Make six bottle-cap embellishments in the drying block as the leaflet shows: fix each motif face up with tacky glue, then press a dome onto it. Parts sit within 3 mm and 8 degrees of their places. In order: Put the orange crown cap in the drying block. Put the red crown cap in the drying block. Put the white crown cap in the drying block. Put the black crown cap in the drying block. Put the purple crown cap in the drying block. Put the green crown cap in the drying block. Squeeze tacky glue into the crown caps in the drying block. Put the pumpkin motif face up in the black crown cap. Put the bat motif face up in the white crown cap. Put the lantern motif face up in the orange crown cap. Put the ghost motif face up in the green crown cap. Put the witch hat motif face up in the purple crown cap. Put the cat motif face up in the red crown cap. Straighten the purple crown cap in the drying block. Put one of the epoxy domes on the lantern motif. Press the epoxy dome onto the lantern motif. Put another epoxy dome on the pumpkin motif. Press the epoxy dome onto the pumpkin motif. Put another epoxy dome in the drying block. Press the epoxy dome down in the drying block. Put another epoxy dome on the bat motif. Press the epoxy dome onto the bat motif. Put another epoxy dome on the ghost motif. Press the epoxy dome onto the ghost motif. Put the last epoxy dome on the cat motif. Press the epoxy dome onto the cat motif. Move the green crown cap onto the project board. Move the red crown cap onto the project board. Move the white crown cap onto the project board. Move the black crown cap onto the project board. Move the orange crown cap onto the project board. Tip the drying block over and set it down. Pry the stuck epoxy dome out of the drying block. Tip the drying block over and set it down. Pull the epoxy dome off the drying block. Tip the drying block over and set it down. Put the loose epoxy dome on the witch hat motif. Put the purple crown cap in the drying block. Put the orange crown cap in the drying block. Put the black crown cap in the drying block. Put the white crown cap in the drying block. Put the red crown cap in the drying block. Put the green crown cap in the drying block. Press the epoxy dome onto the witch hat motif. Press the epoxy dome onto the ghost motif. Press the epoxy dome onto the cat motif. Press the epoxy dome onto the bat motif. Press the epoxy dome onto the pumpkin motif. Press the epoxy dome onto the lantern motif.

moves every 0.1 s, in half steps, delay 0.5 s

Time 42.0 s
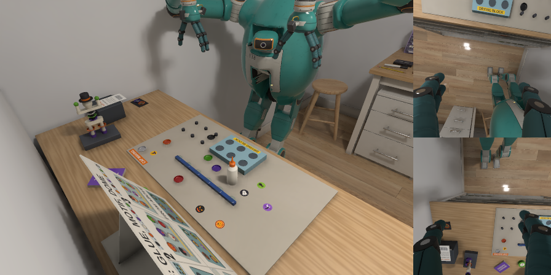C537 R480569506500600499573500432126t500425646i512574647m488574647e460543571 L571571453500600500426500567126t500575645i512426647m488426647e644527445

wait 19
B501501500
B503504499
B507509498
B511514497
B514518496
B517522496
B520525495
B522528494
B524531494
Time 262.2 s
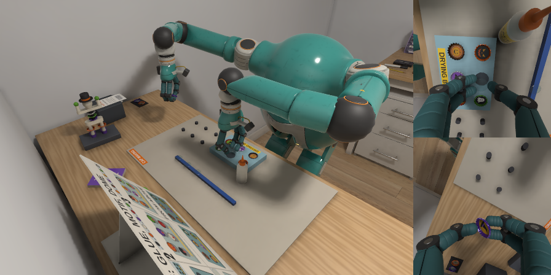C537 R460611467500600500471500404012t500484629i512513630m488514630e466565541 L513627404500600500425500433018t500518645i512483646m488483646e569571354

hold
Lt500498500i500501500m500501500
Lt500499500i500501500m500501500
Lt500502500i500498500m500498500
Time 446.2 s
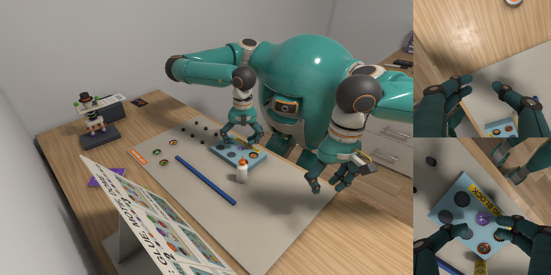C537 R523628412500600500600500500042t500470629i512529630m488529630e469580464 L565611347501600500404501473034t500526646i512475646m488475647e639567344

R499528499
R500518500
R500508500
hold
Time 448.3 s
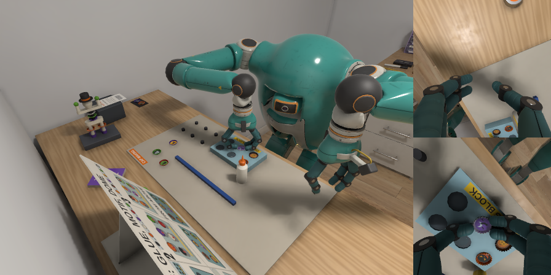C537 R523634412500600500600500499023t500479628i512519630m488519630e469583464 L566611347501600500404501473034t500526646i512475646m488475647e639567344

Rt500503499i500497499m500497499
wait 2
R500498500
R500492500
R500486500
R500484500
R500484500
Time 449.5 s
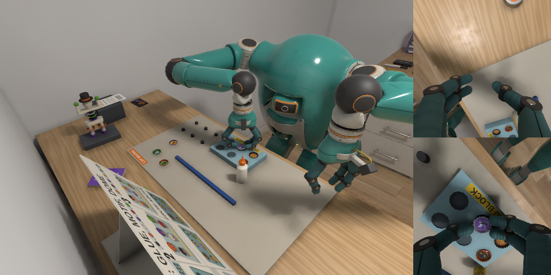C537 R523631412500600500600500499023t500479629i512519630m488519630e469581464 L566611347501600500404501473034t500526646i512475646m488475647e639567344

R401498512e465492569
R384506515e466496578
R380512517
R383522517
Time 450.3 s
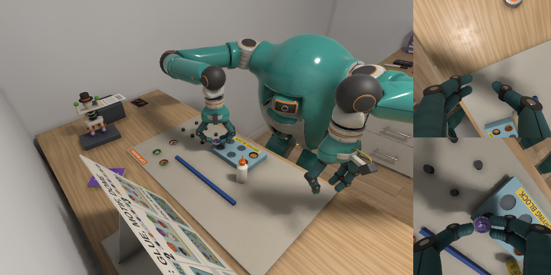C537 R498628416500600500600500499023t500479629i512519630m488519630e462579478 L565611347500600500404500473034t500526646i512475646m488475647e639566344

hold
R500500500
hold
R500502500
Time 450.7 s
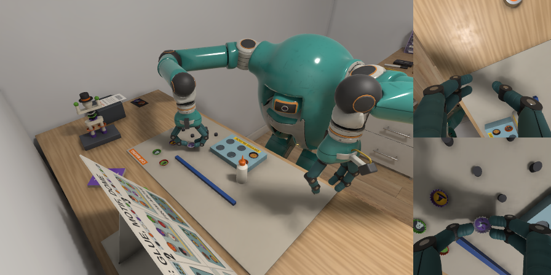C537 R476634419500600500600500499023t500479629i512519630m488519630e458582491 L565611347501600500404501473034t500526646i512475646m488475647e639566344

R501510501
R501518501
R500518500
R500512500
R500506500
hold
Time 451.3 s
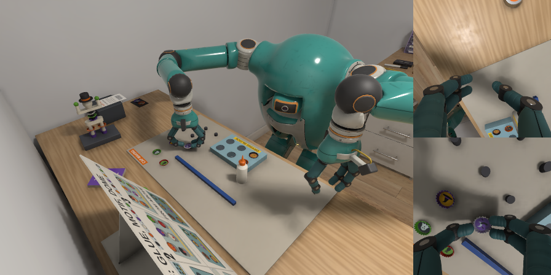C537 R476634419500600500600500499023t500479629i512519630m488519630e458583492 L565611347501600500404501473034t500526646i512475646m488475647e639566344

hold
Rm500498499
Rt500501500i500499500m500499500
R500498500t500499500i500501500m500501500
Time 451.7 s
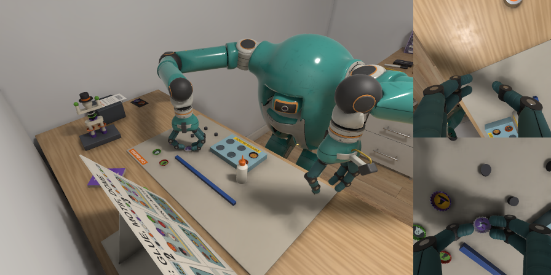C537 R476638419500600500600500499023t500479629i512519630m488519630e458584492 L565611347501600500404501473034t500526646i512475646m488475647e639566344

Rt500498500i500502500m500502500
Rt500496500i500504500m500504500
Rt500491501i500510500m500510500
Rt500493501
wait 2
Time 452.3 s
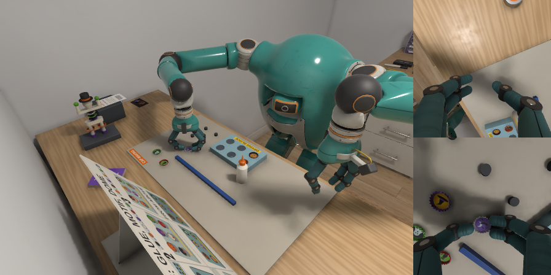C537 R476637419500600500600500499023t500478629i512519631m488519631e458584492 L565611347501600500404501473034t500526646i512475646m488475647e639566344

Rt500500499
hold
hold
hold
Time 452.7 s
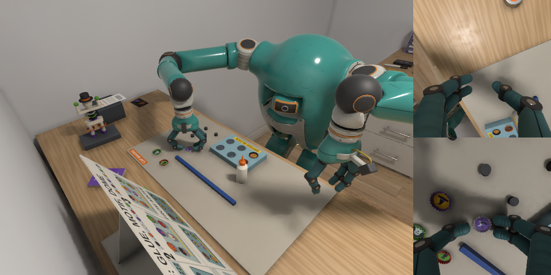C537 R476637419500600500600500499040t500471630i512527631m488527631e458584492 L565611347501600500404501473034t500526646i512475646m488475647e639566344

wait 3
R500496500
R500480500
R501466499
R515460495500504500500
R534462490500508500500
R564476481500512500500e510486460
R594492473500518500500e516490441
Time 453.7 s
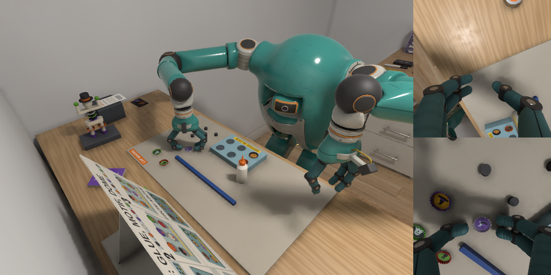C537 R476637419500600500600500499042t500470629i512529631m488529631e458584492 L565611347501600500404501473034t500526646i512475646m488475647e639566344

R609500468500522500500
R611500467500522500500
R612500468501522499500
R612500468501522499500
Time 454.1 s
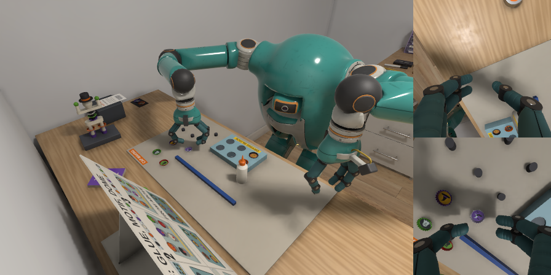C537 R481628418500600499600500495042t500470629i512529631m488529631e459580487 L565611347501600500404501473034t500526646i512475646m488475647e639567344

R608500467500522500500
R599500470500520500500
R574500479500516500500e539492449
R548498487499510499500e525492471
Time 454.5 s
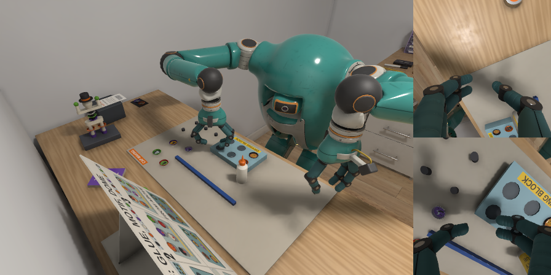C537 R505628410500600500598500479042t500470629i512529631m488529631e465580470 L566611347501600500404501473034t500526646i512475646m488475647e639567344

R522500494e512496487
hold
hold
hold
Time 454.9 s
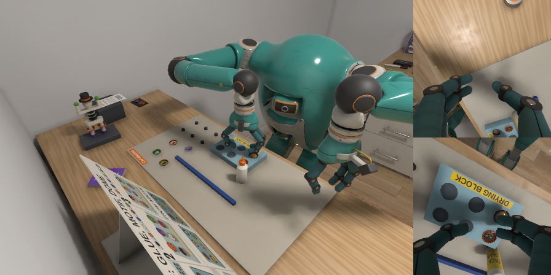C537 R528628404499600500593501464042t500470629i512529631m488529631e476579455 L566611347501600500404501473034t500526646i512475646m488475647e639567344

R500514500
R500528500
R500530500
R500520500500502500500
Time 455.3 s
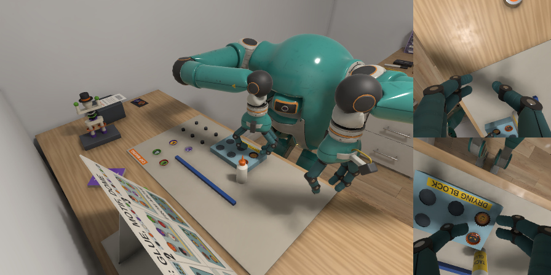C537 R532628402500600500592500462042t500470629i512529631m488529631e477578453 L565611347501600500404501473034t500526646i512475646m488475647e639566344

hold
R500502500
hold
hold
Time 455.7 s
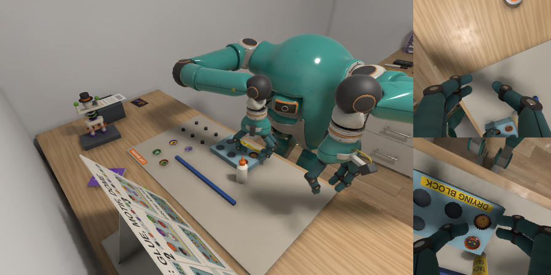C537 R532633402500600500592500462042t500470629i512529631m488529631e477581453 L565611347501600500404501473034t500526646i512475646m488475647e639567344

Rt500509500i500492500m500492500
Rt500512500i500488500m500488500
Rt500511500i500488500m500488500
Rt500507500i500493500m500493500
Rt500494500i500500501m500501500
Rt500496499i500499499m500499499
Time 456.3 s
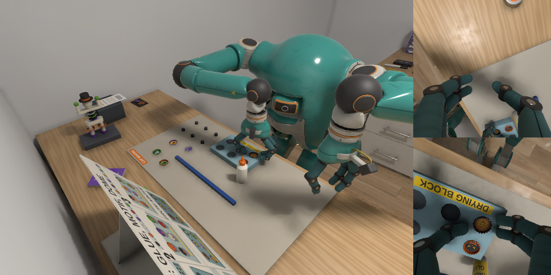C537 R532634402500600500592500461039t500472629i512528630m488528630e477582453 L566611347501600500404501473034t500526646i512475646m488475647e639566344

Rt500497498i500498498m500498498
Rt500503499i500496499m500495499
Ri500496499
hold
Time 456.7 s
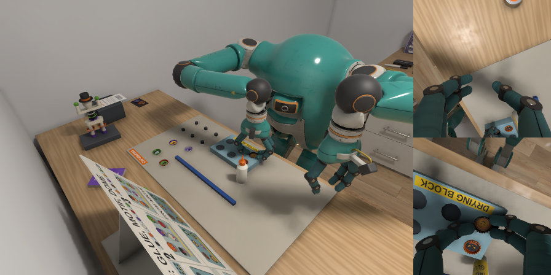C537 R532634402500600500592500461022t500480630i512520631m488519631e477581453 L566611347501600500404501473034t500526646i512475646m488475647e639566344

Ri500496499
Rm500497499
hold
hold
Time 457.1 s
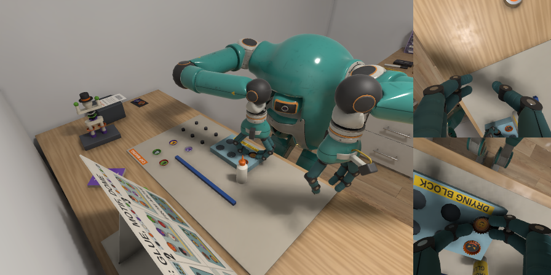C537 R532634402500600500592500461022t500478628i512518630m488517630e477582453 L566611347501600500404501473034t500526646i512475646m488475647e639566344

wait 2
R500498500
R500494500
R500488500
R500482500
R500476500
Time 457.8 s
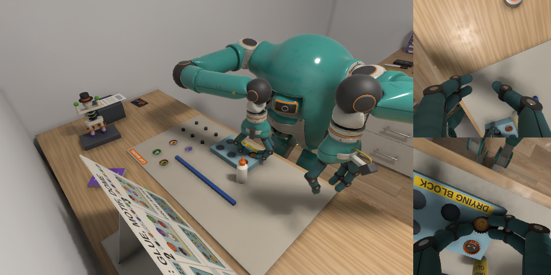C537 R532634402500600500592500461022t500478629i512517631m488517630e477581453 L566611347501600500404501473034t500526646i512475646m488475647e639566344

R496474502
R482474502
R462476503
R431484507
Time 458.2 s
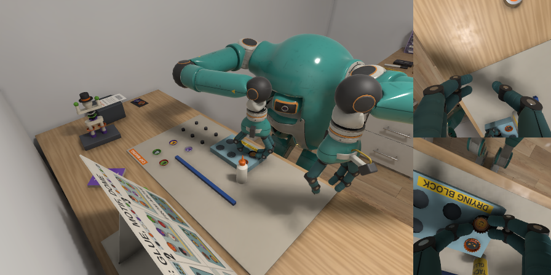C537 R532631402500600500592500461022t500477629i512517630m488516630e477580453 L565611347501600500404501473034t500526646i512475646m488475647e639567344

R404496512
R387508515
R383518514
R387530512
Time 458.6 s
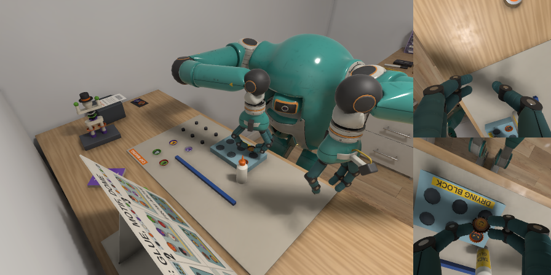C537 R528626403500600500592500461022t500477629i512517630m488516630e475577456 L566611347501600500404500473034t500526646i512475646m488475647e639566344

R396538512e475514553
R421534508e483510539
R449522504
R477512504
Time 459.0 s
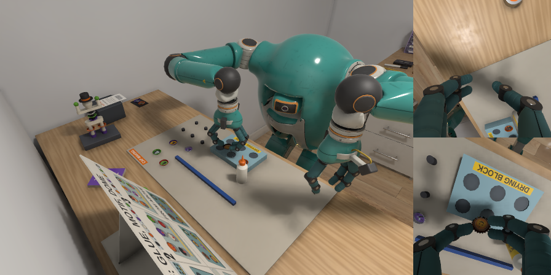C537 R504627406500600500592500461022t500477629i512517630m488516630e466579469 L565611347500600500404500473034t500526646i512475646m488475647e639566344

hold
R500500500
hold
R500502500
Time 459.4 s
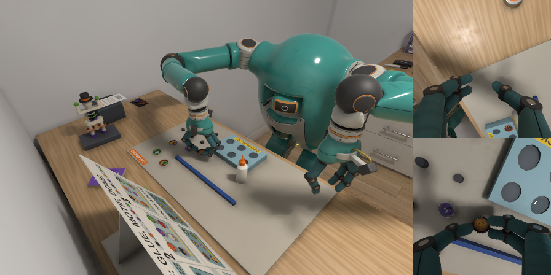C537 R486634408500600500592500461022t500477629i512517630m488516630e462582478 L565611347501600500404501473034t500526646i512475646m488475647e639567344

R504510498
R506520497500498500500
R504518498
R500512500
hold
R500502500
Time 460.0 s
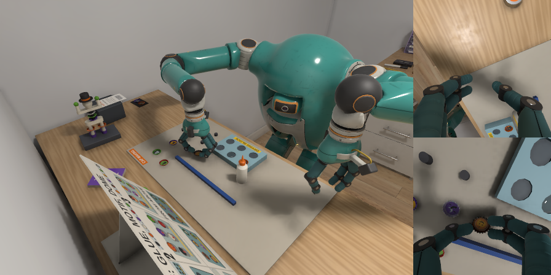C537 R486634408500600500592500461022t500477629i512517630m488516630e462583478 L565611347501600500404501473034t500526646i512475646m488475647e639566344

Rt500503498i500498499
hold
Ri500499500m500499500
Rt500501500
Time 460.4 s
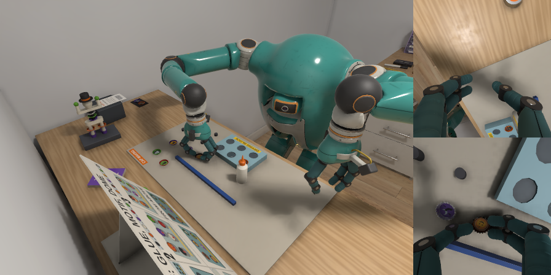C537 R486638408500600500592500462022t500477629i512517630m488516630e462584478 L565611347501600500404501473034t500526646i512475646m488475647e639566344

Rt500499500i500501500m500501500
R500498500t500497501i500502500m500502500
Rt500496501i500504500m500504500
Rt500492500i500510500m500510500
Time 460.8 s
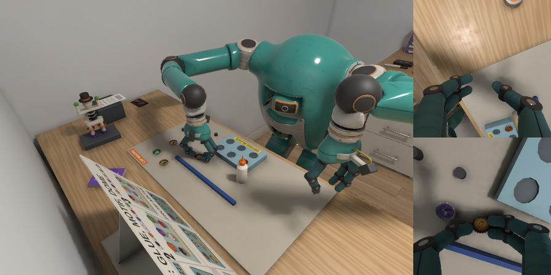C537 R486638408500600500592500462022t500477629i512517630m488516630e462584478 L565611347501600500404501473034t500526646i512475646m488475647e639566344

Rt500494500i500510500m500511500
Ri500508500
hold
hold
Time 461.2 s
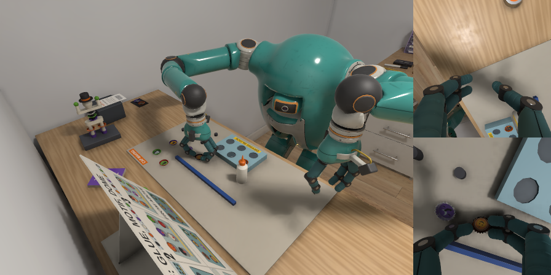C537 R486638408500600500592500462024t500476629i512518631m488517631e462584478 L565611347501600500404501473034t500526646i512475646m488475647e639566344

hold
Rt500501500
hold
hold
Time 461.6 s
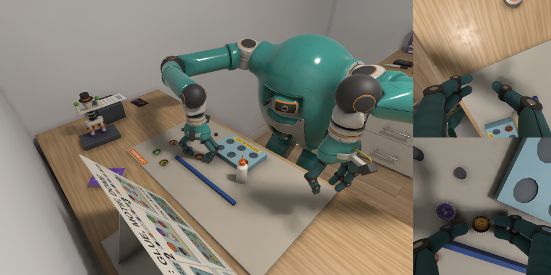C537 R486638408500600500592500462041t500470630i512528631m488528631e462584478 L565611347501600500404501473034t500526646i512475646m488475647e639566344

R500496500
R500480500
R504466498
R518460492
R539462485500502500500
R575476472501504499500
R608490461500504500500e537490428
